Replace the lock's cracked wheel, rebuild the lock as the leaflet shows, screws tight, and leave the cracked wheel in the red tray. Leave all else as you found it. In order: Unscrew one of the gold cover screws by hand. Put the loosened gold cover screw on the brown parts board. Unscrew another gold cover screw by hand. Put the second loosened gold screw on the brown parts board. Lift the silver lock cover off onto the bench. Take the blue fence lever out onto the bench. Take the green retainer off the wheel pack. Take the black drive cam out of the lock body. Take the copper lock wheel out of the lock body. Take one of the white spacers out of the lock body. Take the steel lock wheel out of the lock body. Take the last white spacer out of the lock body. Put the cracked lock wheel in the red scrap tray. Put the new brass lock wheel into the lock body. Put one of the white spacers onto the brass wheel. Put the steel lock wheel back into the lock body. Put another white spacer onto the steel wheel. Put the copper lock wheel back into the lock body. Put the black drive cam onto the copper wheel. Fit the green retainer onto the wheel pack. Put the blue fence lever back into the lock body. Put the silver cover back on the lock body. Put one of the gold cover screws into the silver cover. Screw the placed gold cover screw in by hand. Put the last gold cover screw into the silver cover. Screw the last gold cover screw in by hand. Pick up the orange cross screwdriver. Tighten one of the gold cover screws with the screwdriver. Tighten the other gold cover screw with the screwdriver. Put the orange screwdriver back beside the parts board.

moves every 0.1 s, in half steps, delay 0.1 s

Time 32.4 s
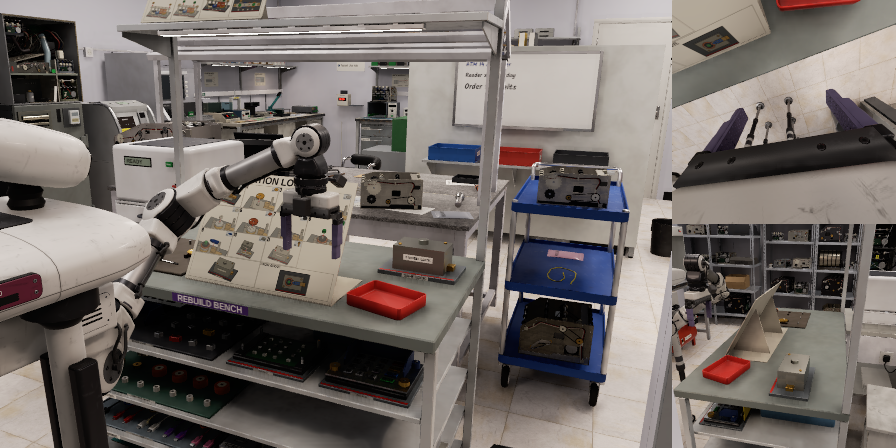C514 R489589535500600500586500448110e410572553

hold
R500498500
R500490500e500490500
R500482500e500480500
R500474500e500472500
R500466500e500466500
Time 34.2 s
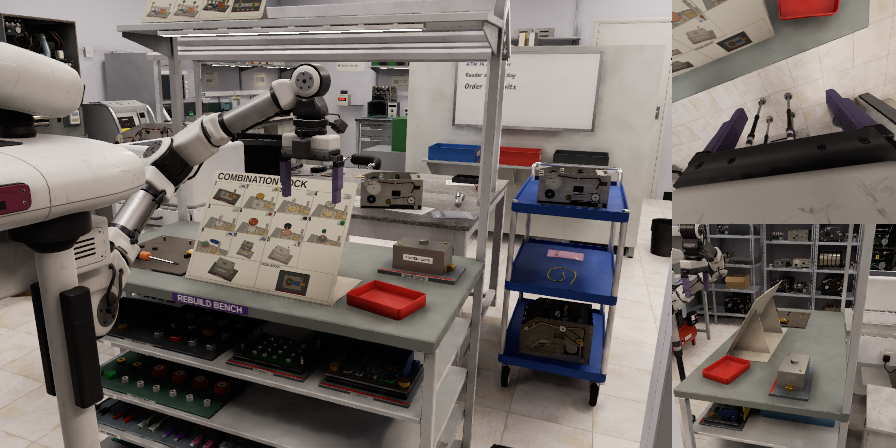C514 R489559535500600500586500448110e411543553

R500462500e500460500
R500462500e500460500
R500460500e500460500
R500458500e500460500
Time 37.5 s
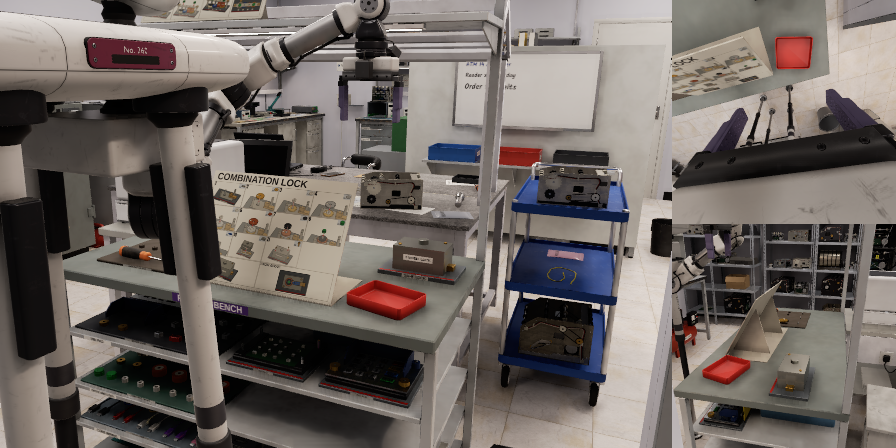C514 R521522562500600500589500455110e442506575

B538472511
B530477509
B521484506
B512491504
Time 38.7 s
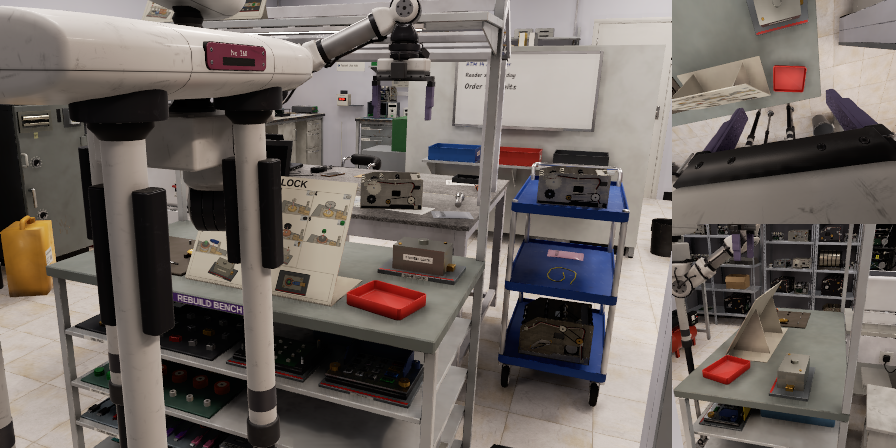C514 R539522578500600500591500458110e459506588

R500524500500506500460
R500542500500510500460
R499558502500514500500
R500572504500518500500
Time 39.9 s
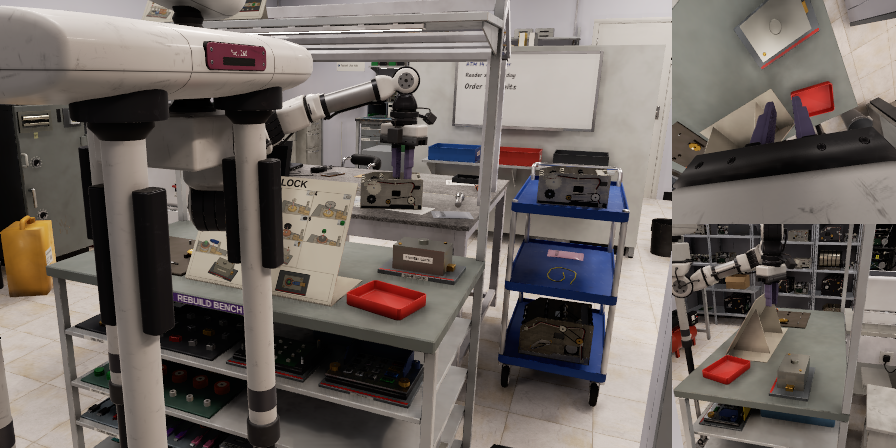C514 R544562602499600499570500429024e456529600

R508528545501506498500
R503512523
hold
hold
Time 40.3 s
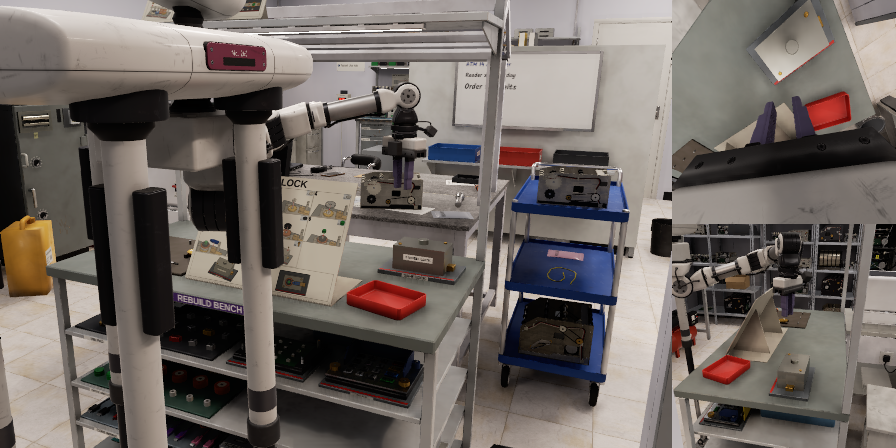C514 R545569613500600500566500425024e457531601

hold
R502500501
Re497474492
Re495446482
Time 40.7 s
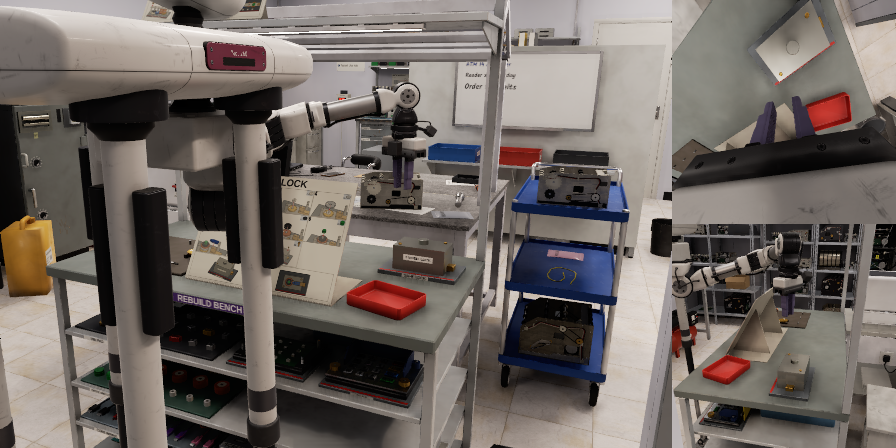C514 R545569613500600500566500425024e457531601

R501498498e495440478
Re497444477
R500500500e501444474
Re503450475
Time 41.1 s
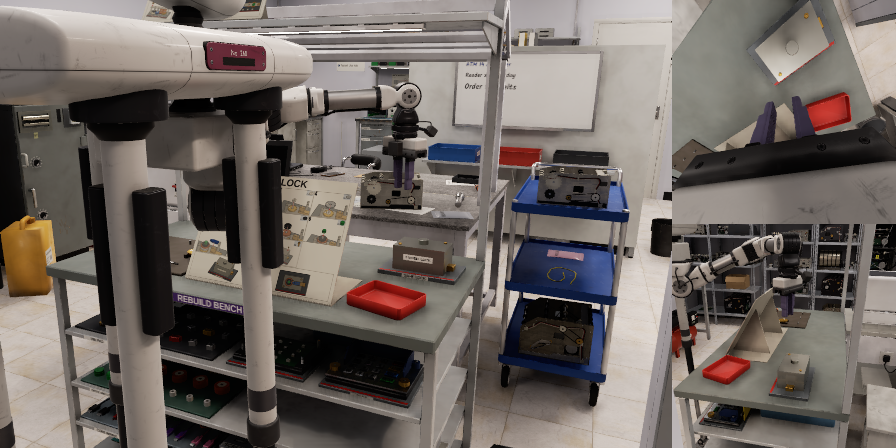C514 R546569613500600500566500425024e456519596

hold
hold
hold
R499506502500506500500
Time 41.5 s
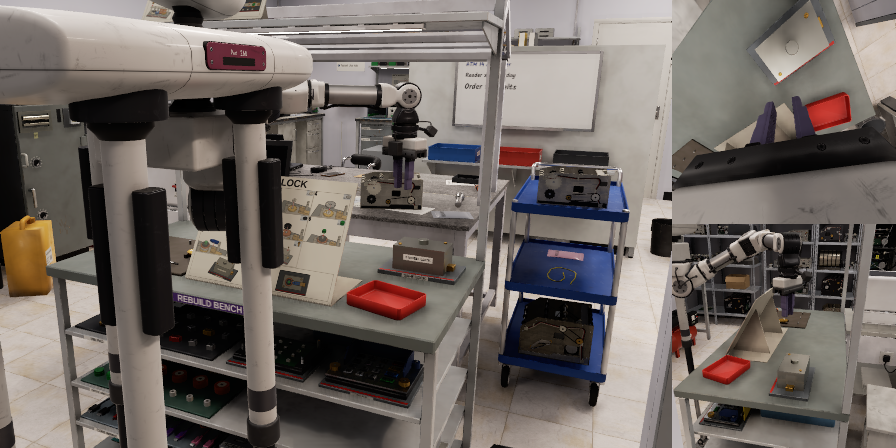C514 R545569613500600500566500425024e456513593

R500518504500512500500e500520511
R500540509500518500500e497550525
R500564511500524500500e497576536
R500586511500522500500e496592538
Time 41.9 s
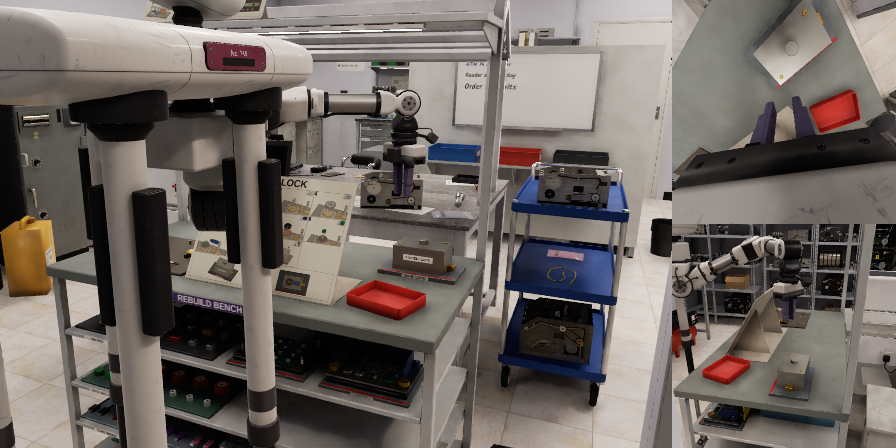C514 R545575614500600500558500418024e456518596

R499596506500514500500e496582529
R499590502
R500574500500502500500
R500548500
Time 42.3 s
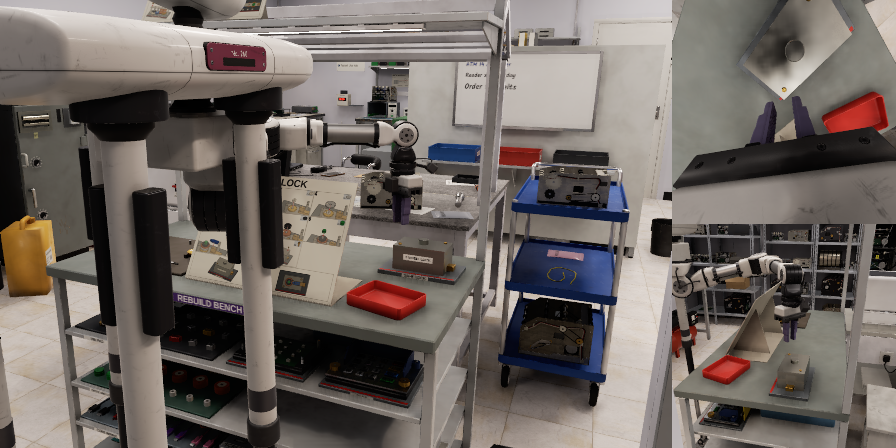C514 R545595615500600500550500413024e455535602

R500526500
R501510498
hold
hold
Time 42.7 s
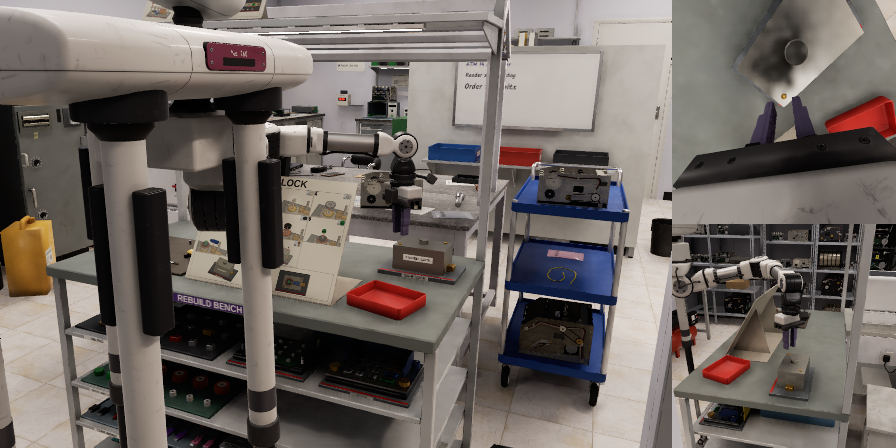C514 R545600615500600500550500413024e455538603

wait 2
Re502482496
Re503454488
Re511436481
Re515432476
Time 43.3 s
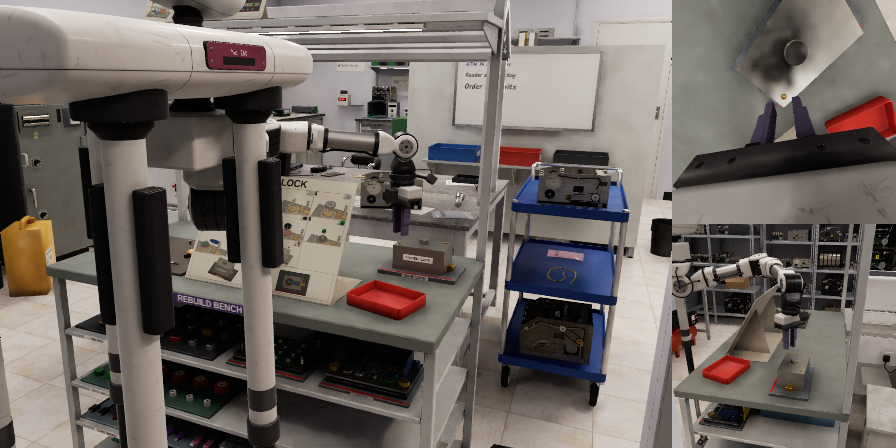C514 R545600615500600500550500413024e456534602

Re517432472
R500500500e519438471
Re522444470
Re523448469
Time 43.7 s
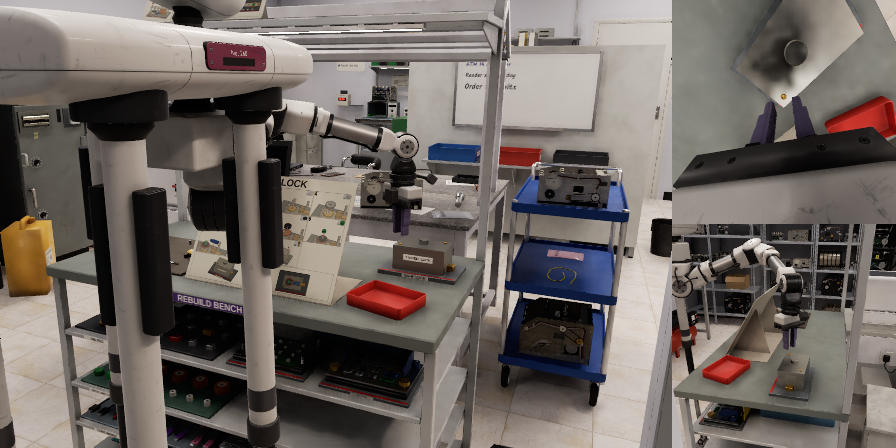C514 R545600615500600500550500413024e459519596

Re517466477
hold
hold
hold
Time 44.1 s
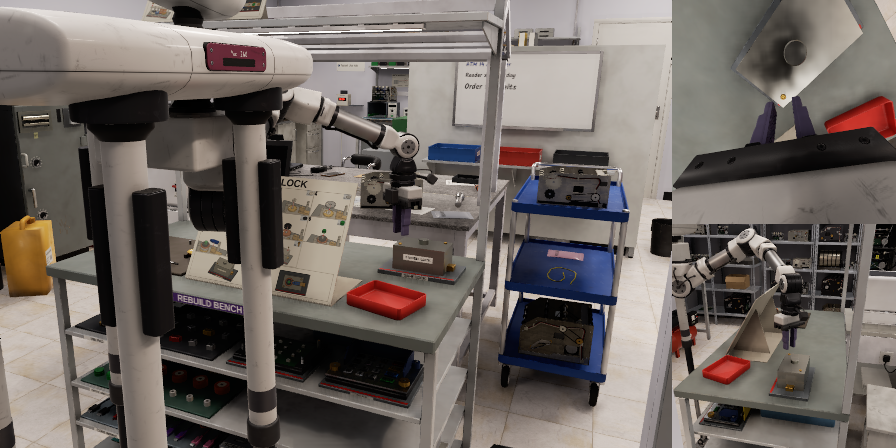C514 R545600615500600500550500413024e463512591

R499512502500500500495e496514509
R499526502e494530519
R499532502e492538523
R500528500e491538520
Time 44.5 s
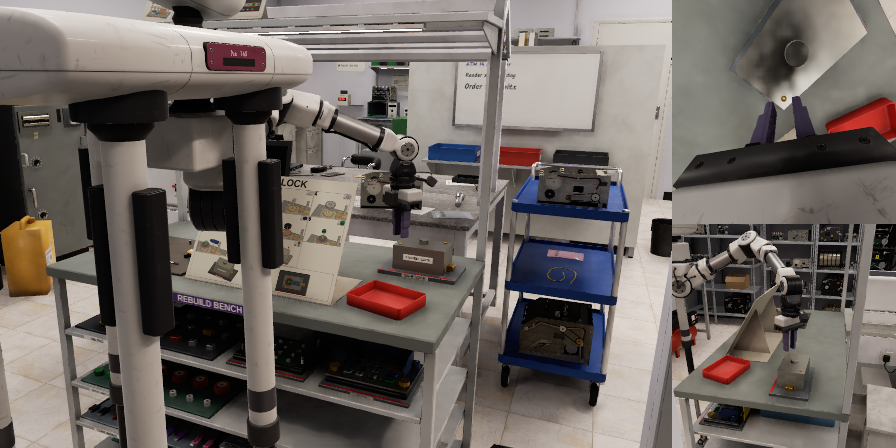C514 R545603615500600500550500413019e462515593

R500518500e491530516
R500508500502500501481e493520510
Re494516508
R499500502500500500500
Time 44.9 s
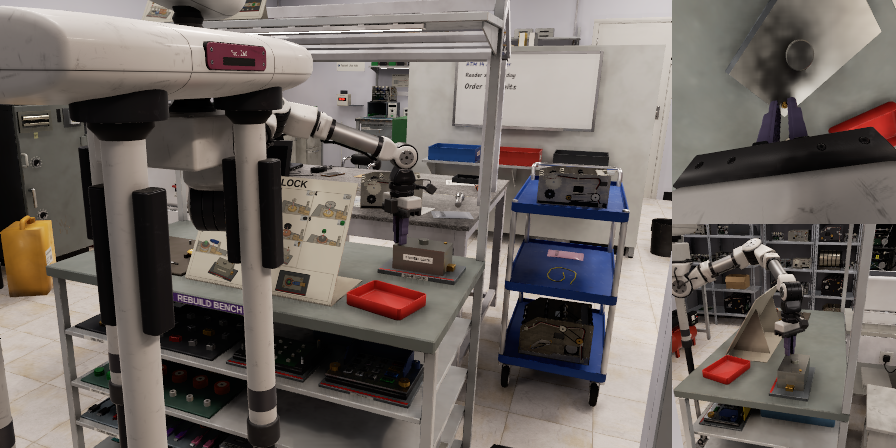C514 R545607615500600500550500413008e460522597

hold
hold
hold
R498502499500452500500e487532514
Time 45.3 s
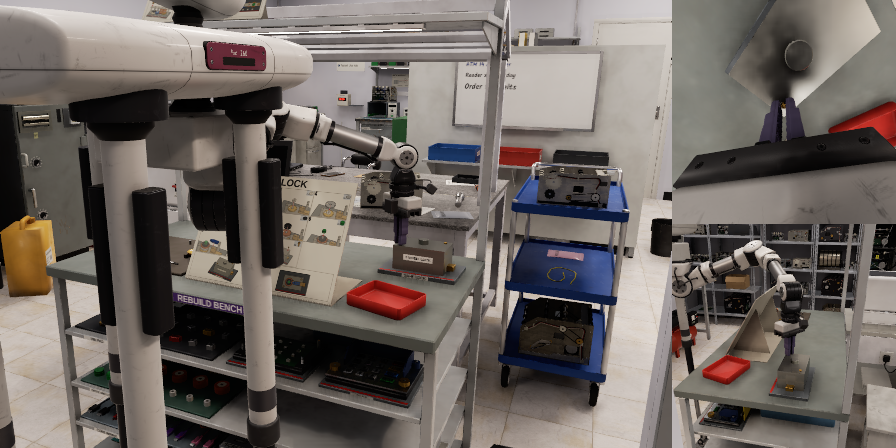C514 R545607615500600500550500413008e460523597

R497502501500402500500e484540517
R497502501500386500500e491528511
R497504501500384500500
R499504502500384500500e499504502
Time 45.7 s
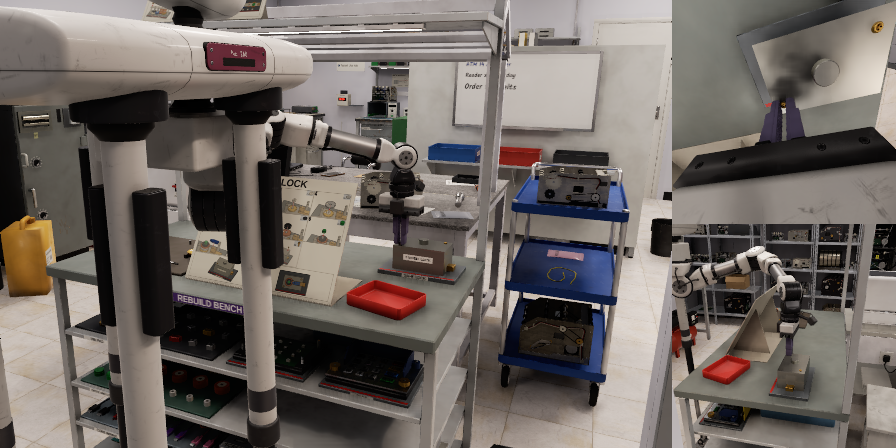C514 R545607615500600500593500464007e458529600

R497504501499384502500e499506502
R497504501499384502500
R497504501500384500500e500500500
R497504501500384500500
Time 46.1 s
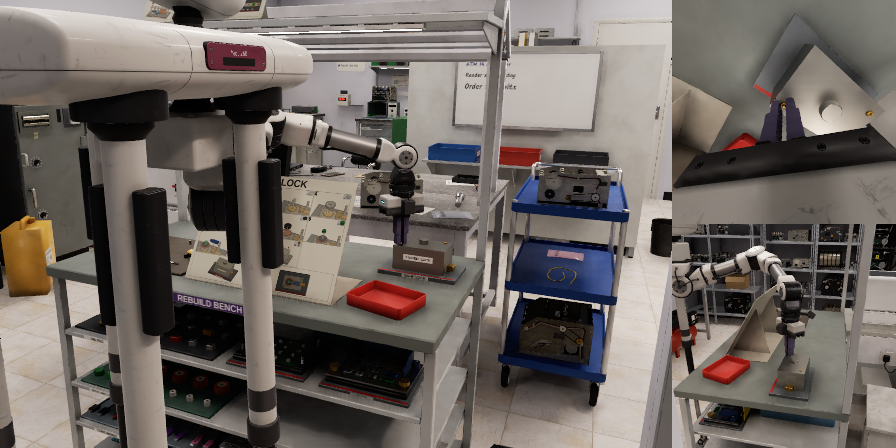C514 R545607615500600500588500548007e458528600

R497504501500384500500e500498500
R497504501499384502500e497508503
R497504501499384502500
R497504501499384502500e501496498
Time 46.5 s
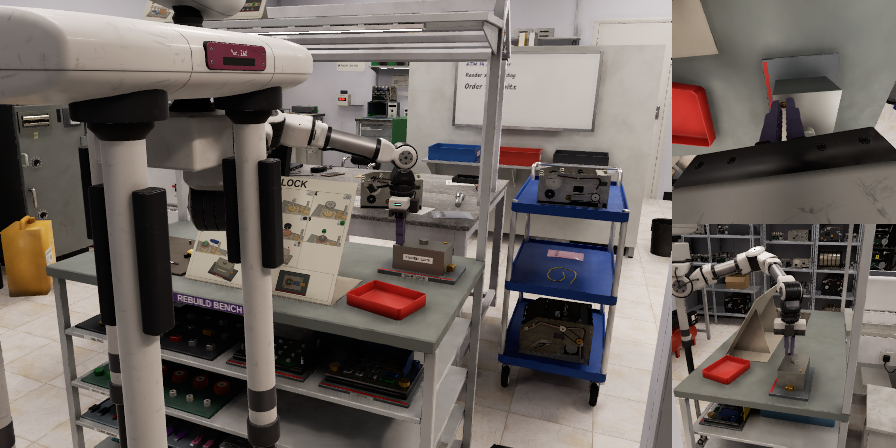C514 R545607615500600500519500598007e457529600

R497504501500384500500e499504502
R497504501500384500500
R497504501499384502500e499506502
R497504501499384502500
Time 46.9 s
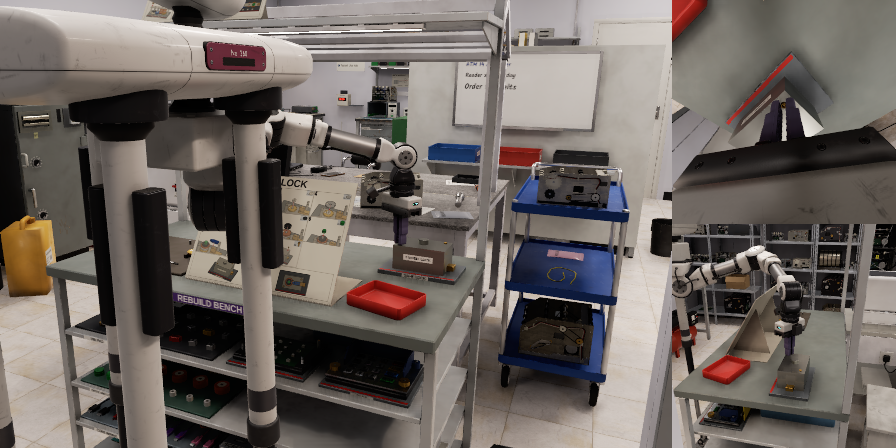C514 R545607615500600500437500578007e457528600

R497504501500384500500
R497504501500384500500e500500500
R497504501499384502500e501508503
R497504501499382502500e502504501
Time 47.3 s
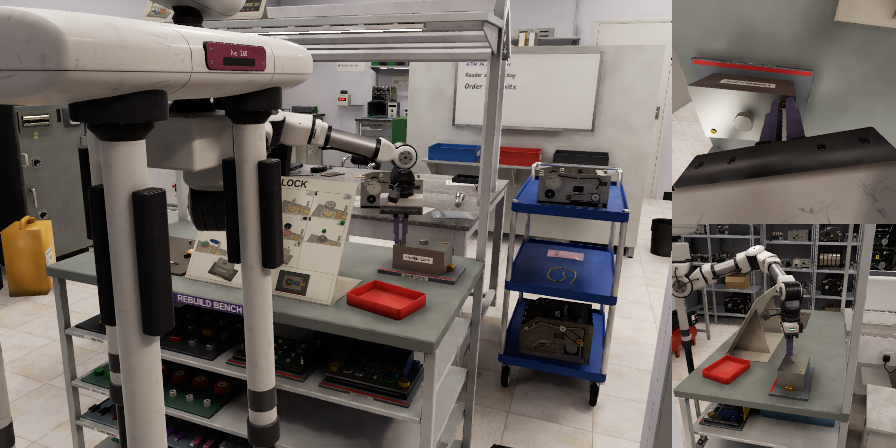C514 R545607615501600500400501502007e457528600

R497504501499382502500e499504502
R497504501499384502500
R497504501499384502500
R497504501499384502500
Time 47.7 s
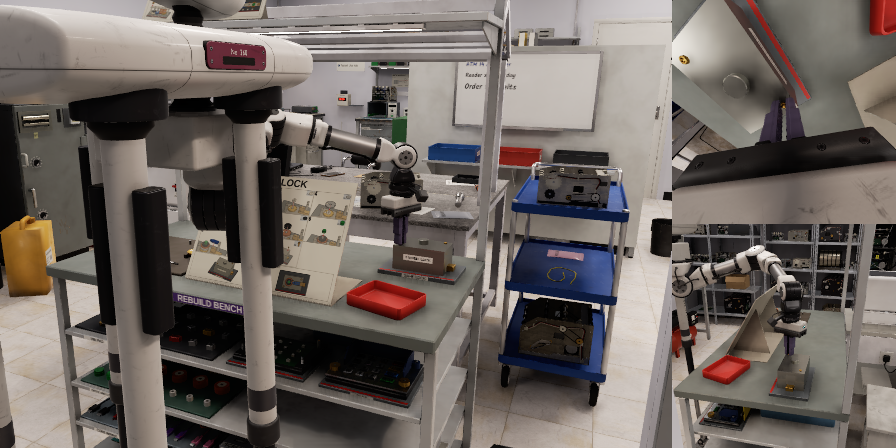C514 R545607615500600500435500424007e458528600

R497504501499392502510
R497504501500434500509
R497504501500486500500
R500504500499544502500
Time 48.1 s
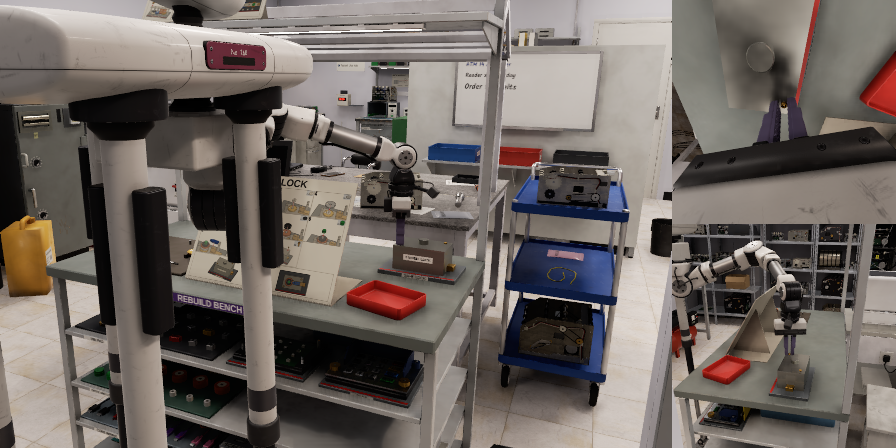C514 R545607615501600500490500401017e459523598

R501500498502590501500
R500500500502610501500
R500500500500614500500
R500500500500614500500
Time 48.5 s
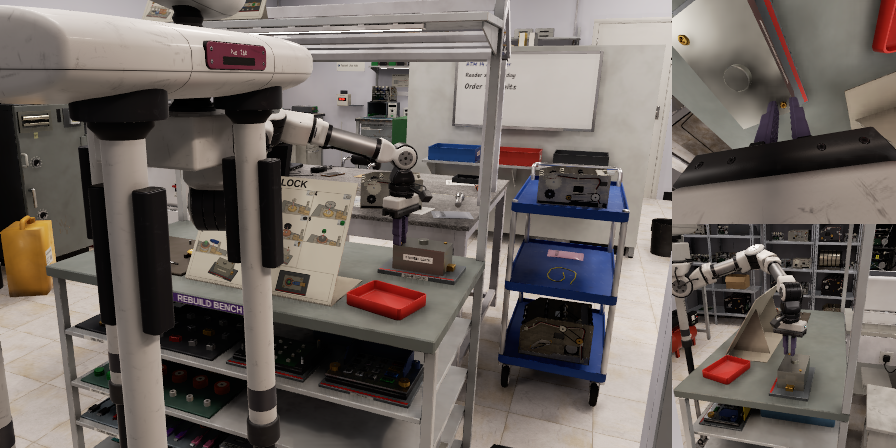C514 R545607615500600500431500428016e458527599

R500500500500616500500
R501500498500616500500
R500500500500606500500
R499500502500566500500
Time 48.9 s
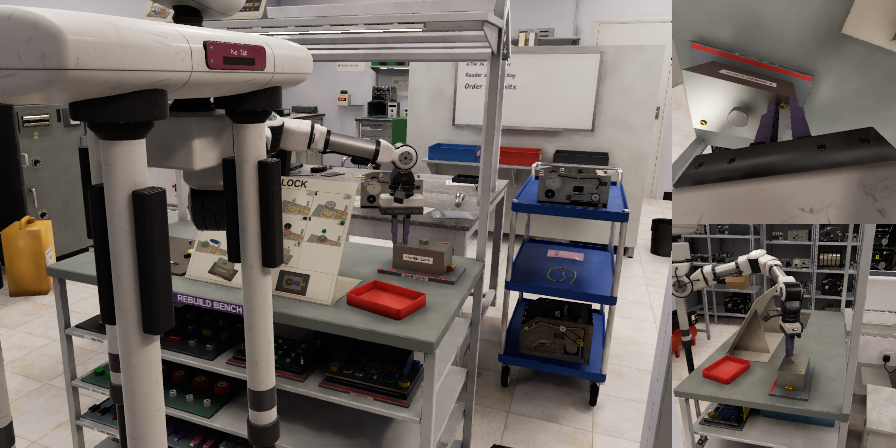C514 R545607615500600500400500506016e457532601

hold
R500500500500504500500
hold
hold
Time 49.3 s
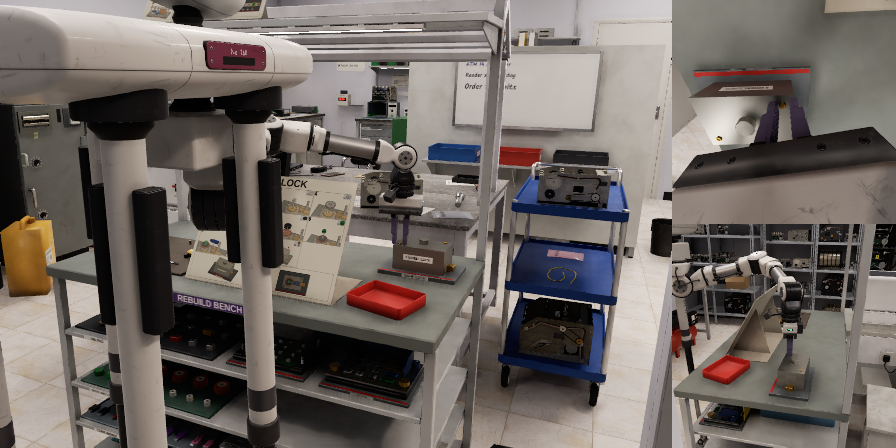C514 R545607615500600500403500526016e456533601

R500490500
R500476500500498500508
R501454498
R503436497500500500500
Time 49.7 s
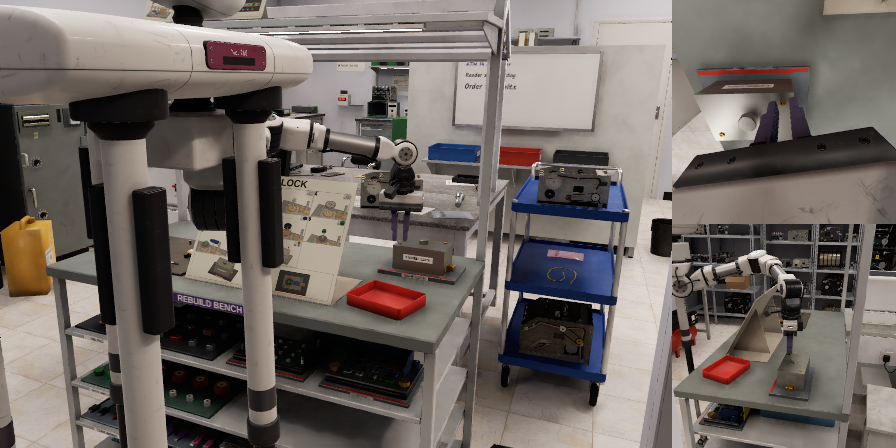C514 R545604615500600500403500525016e456532601

R511420494500502500500
R522412490500504500500e515484491
R534412483500506500500e529496493
R546418477500508500500
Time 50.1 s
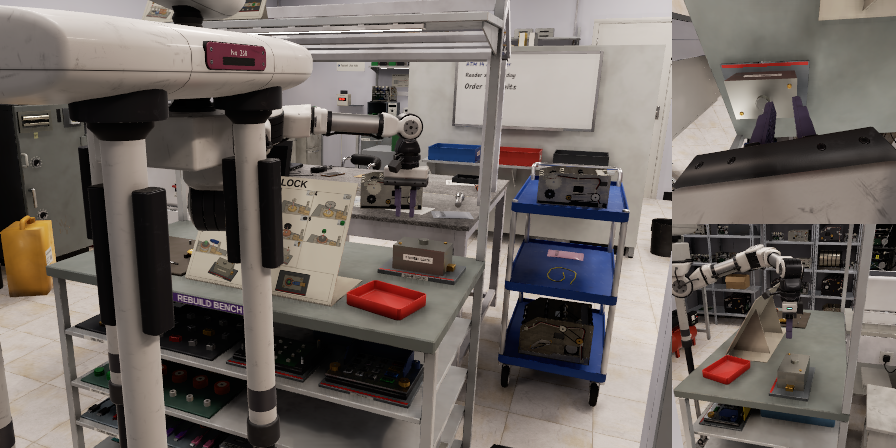C514 R549586614500600500404500527024e458527599

R560432470500510500500
R570446466500510500500
R590468466502512495500
R611486469505512485500
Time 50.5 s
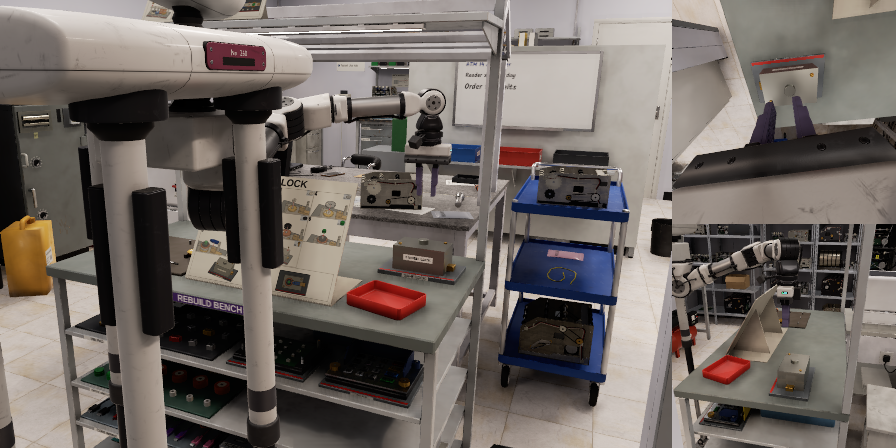C514 R562572607501600500406501534024e470523595

R639494475510512474500
R662492481513512462500
R684488487517514448500
R697482492521512439500
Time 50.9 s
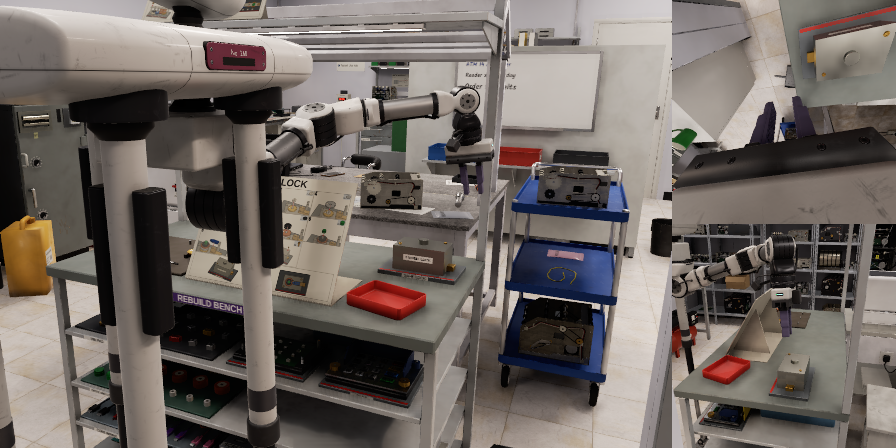C514 R594569601523597506412518544024e489526588

R700474494525510435500
R696466494527510431500
R676456494529508432500
R649450495527506435500
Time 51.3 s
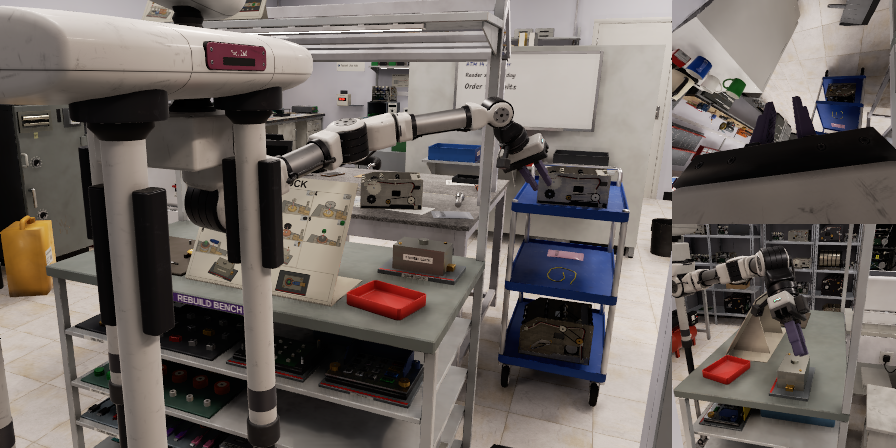C514 R637563599565574517432547556024e508534577

R616450495523504445500
R587456498519502454500
R557466500514502465500
R533480500511502476500
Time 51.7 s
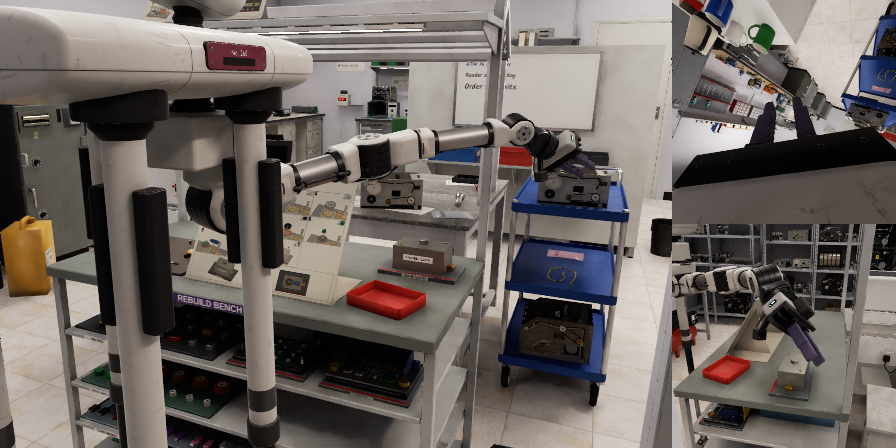C514 R660554597588542523454560566024e520541565

R514488502506500487500
R505496502
hold
hold
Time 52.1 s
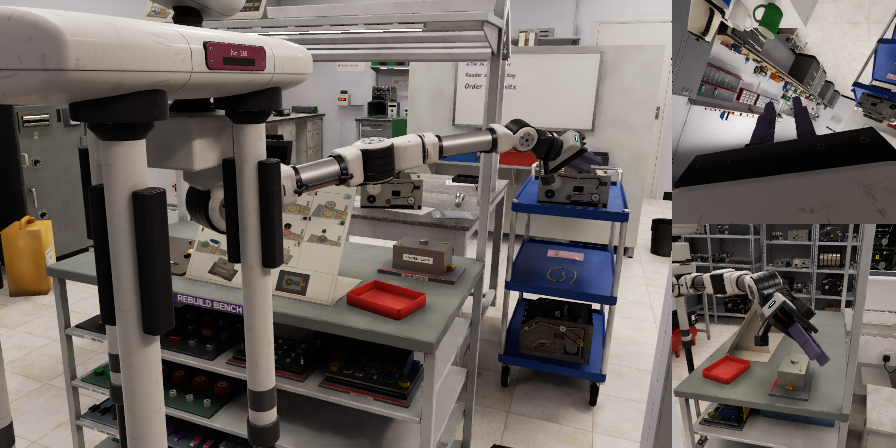C514 R662551597591534524459561568024e522543562

hold
R501500503499500497500
R505498509498498490500
R510496516497496481500
R514494517497498472500
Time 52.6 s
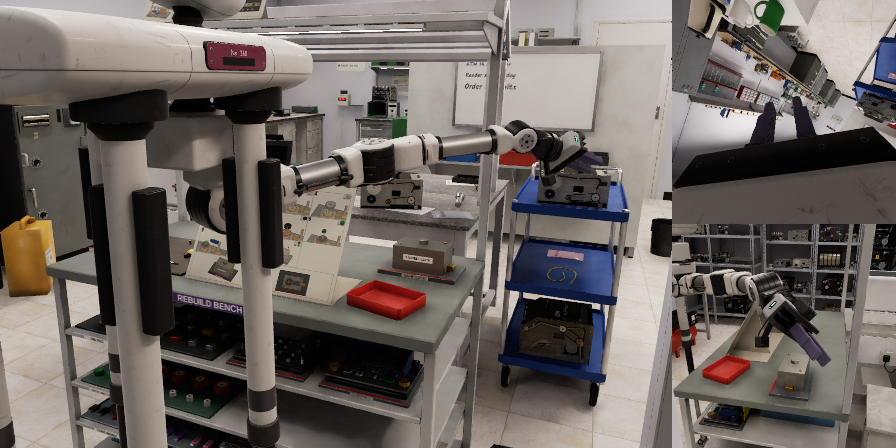C514 R663551598592531524461563567024e522544562

R514492513498502466500e497514507
R511492505495506463500e496514509
R505496494492514464500e494518513
R501504483492520468500e497520512
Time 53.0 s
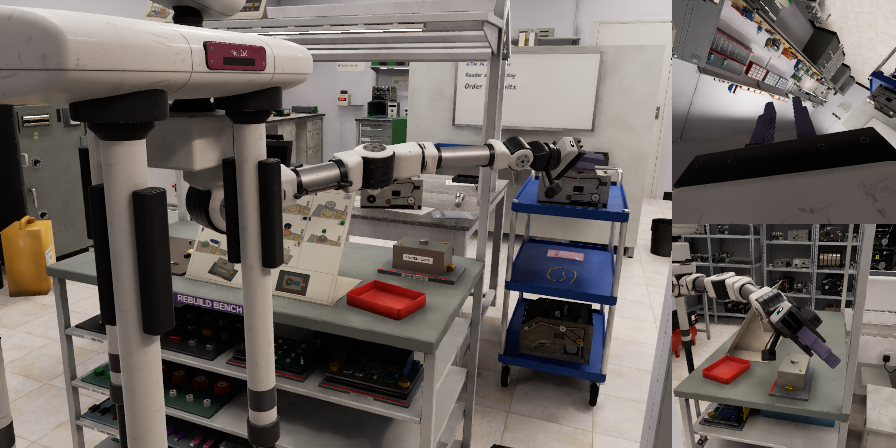C514 R666550600597509523478572566024e521547563

R498506479494522473500e496520505
R496508474494522480500
R494508480494518489500
R496506489496510494500
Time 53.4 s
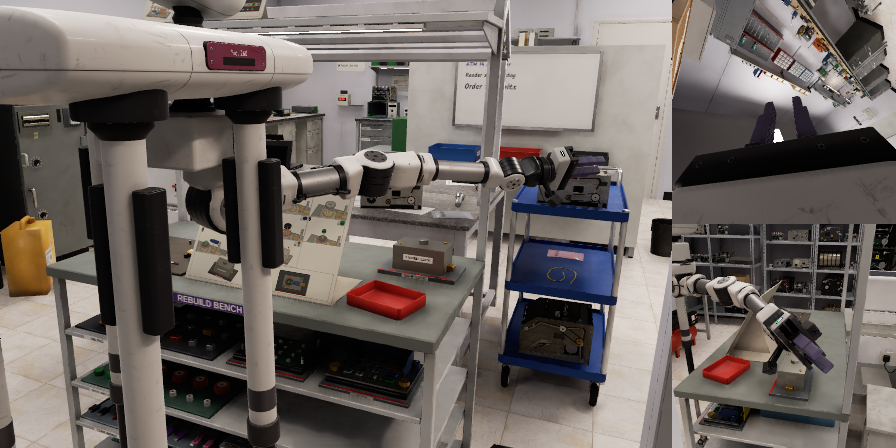C514 R666551596599490507503578563024e521551565

hold
hold
hold
R497484507501494494500
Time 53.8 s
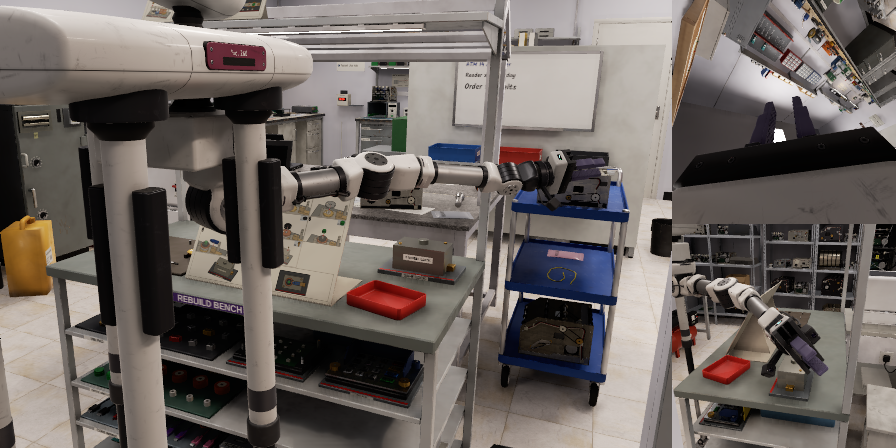C514 R665552594599488503508579561024e521552565

R495470520499488487500
R492466536498480484500
R490468546498472486500
R487476553494470489500
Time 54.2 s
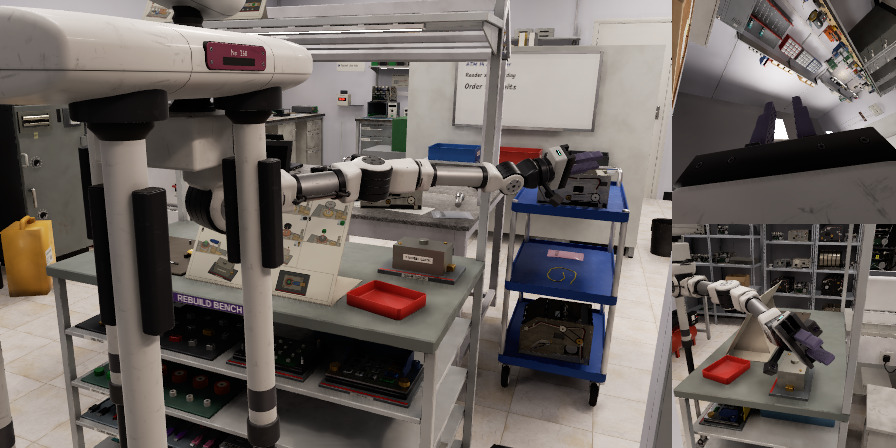C514 R664546598597480511509578561024e520555566

R486492551495472496500e501518498
R489506543495474502500e500508496
R490514542493476506500e503506493
R491518540492476507500e505504489
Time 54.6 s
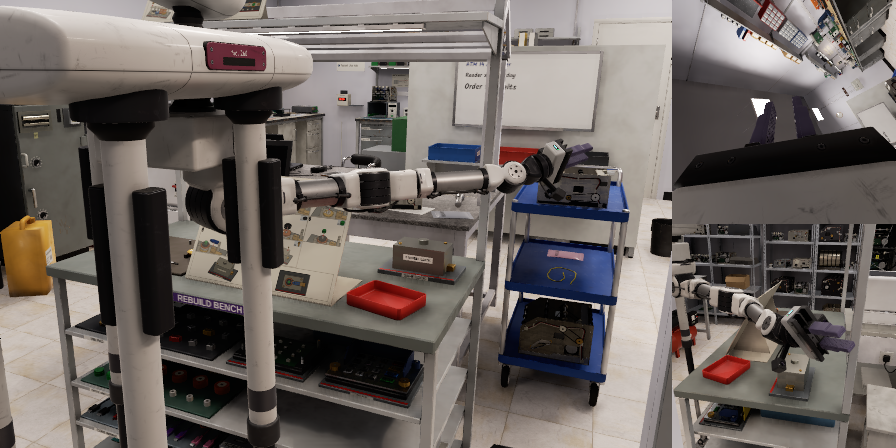C514 R662544609592477532499581559024e520559566

R488528536490476513500e499500497
R488542532486478520500e502496501
R489550530485480524500e505494494
R493566515481486529500e506494492
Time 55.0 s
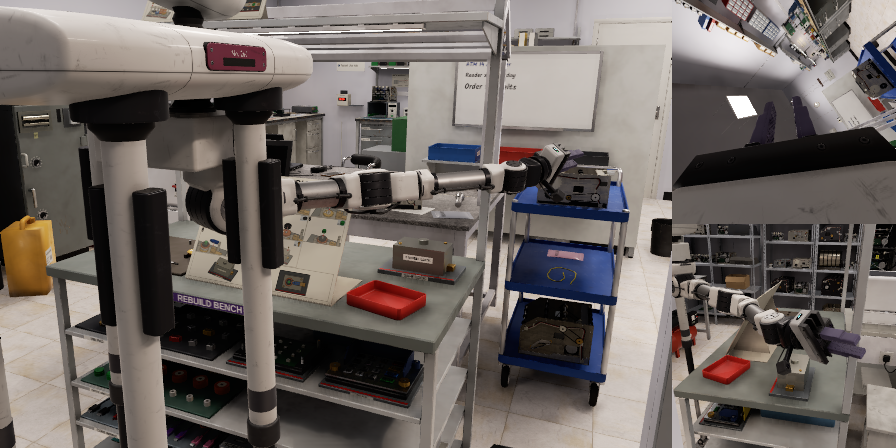C514 R659550617586489549482584551024e521560565

R500582491476496538500e506498492
R505574474478506534500e506502492
R508552468483512523500e506498496
R505526478491508511500
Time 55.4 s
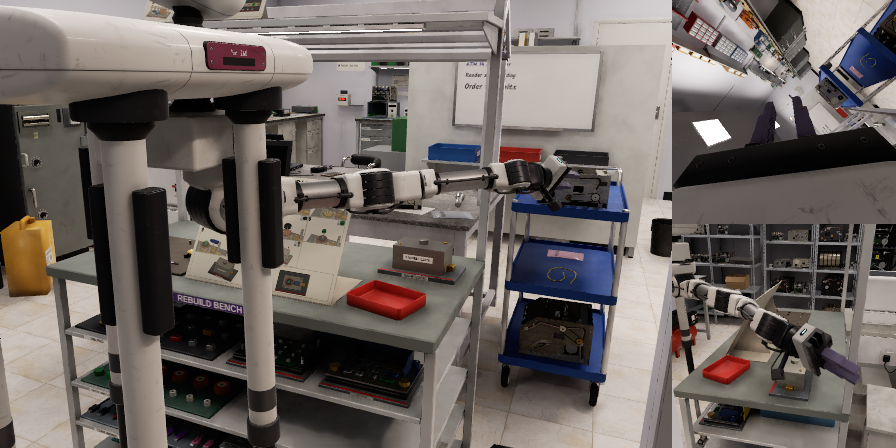C514 R659566617584517552460584537024e522560563

R502508490496504505500
hold
hold
hold
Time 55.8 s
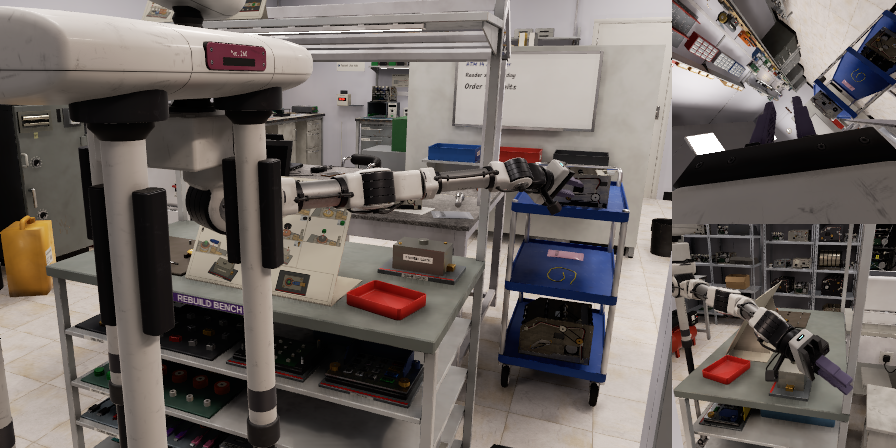C514 R660569614585524548457583535024e522559563

hold
Re502512496
hold
Re506520492
hold
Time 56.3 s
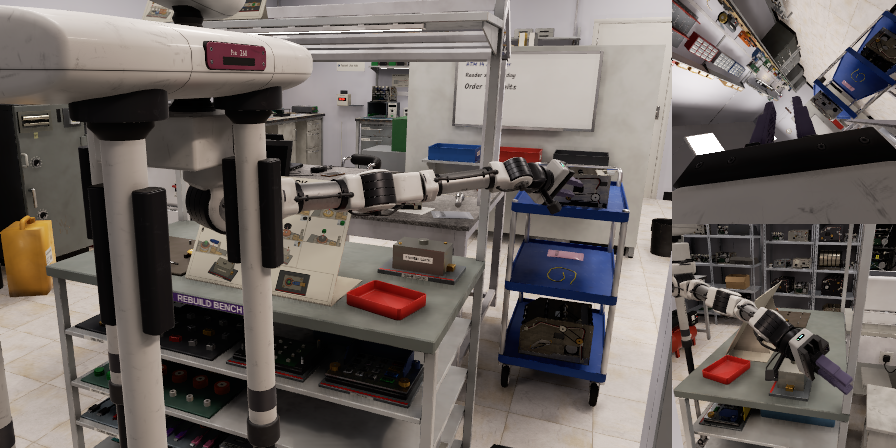C514 R660569614585524548456583535024e522561563

R499504502e507520490
Re505518489
R499502502e505516489
Re508512488
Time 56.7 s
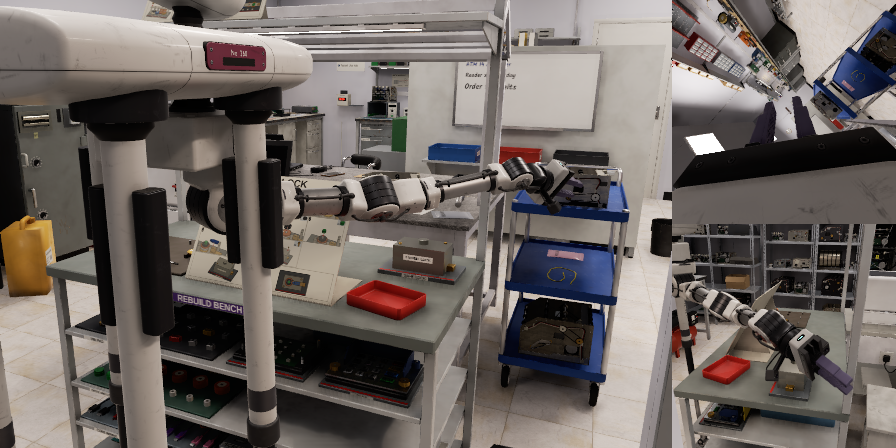C514 R660569614585525547456583535024e523565561

hold
Re506510487
hold
R500502500500498500500e505506489
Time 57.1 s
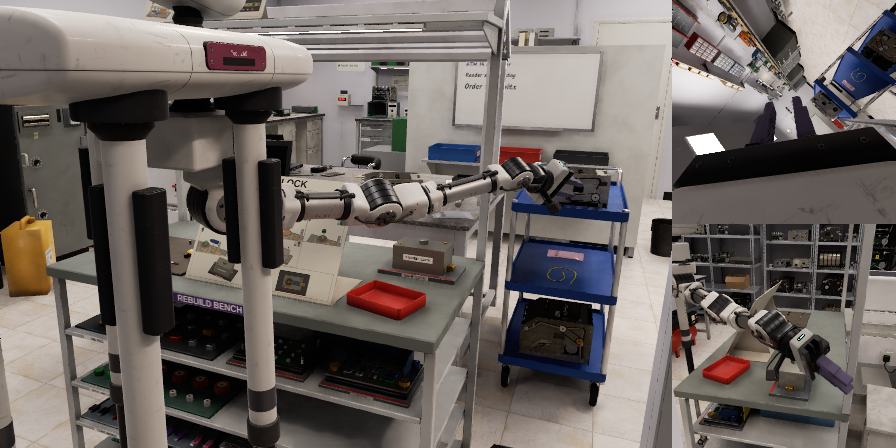C514 R660569614585524547457583535024e525567558

Re501504492
hold
hold
R503494499486498487500
